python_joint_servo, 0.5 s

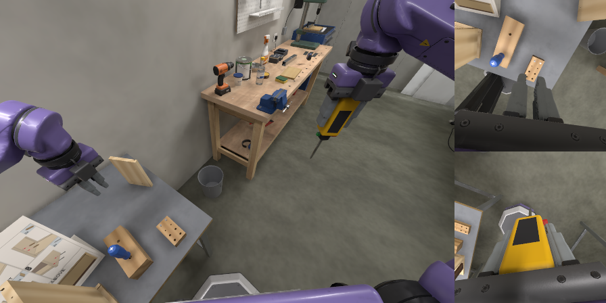R joints 149 57 62 99 -4 -138 -81, 432 -292 520, 1 0 -100, -12 -99 0, 46. L joints 150 81 49 126 62 125 61, 380 329 371, 1 1 -100, 88 -47 0, 15. Torso joints 827. Base. Camera 129 -7 762, 67 -5 -74, -8 -100 0
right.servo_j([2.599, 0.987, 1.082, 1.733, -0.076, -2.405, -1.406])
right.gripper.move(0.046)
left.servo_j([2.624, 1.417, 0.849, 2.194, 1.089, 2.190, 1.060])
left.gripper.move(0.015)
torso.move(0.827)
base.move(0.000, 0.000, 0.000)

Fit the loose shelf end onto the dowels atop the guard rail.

right.servo_j([2.603, 0.986, 1.081, 1.733, -0.072, -2.408, -1.403])
right.gripper.move(0.036)
left.servo_j([2.354, 1.165, 0.822, 1.879, 1.106, 1.842, 1.209])
left.gripper.move(0.034)
